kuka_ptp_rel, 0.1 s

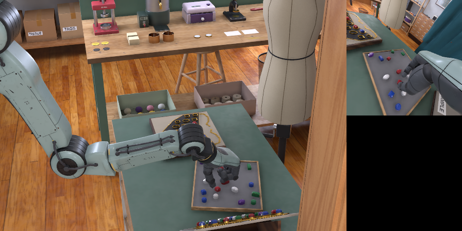R joints 24 15 91 25 -76 -29, 637 -130 48, 0 13 -99, 99 13 1, 8, tips 19 37 149, 21 75 150, 8 53 89, -13 48 80. Torso joints 766. Camera 53 -1232 993, 32 81 -49, 92 -39 -3

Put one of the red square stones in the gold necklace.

PTP_REL {A1 0.01, A2 -0.07, A3 -0.11, A4 -0.08, A5 0.25, A6 0.15}
GRIP(8.3)
